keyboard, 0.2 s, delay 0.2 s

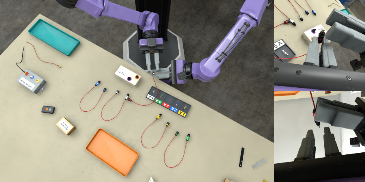R 20 792 391, 6 16 -99, 100 2 6, 22. L 33 840 394, -92 37 13, -4 -42 91, 9. Camera 955, -5 93 35, 100 6 0

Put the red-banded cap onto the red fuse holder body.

R> a18 f3 s3 i6 q3 j3 L> x9
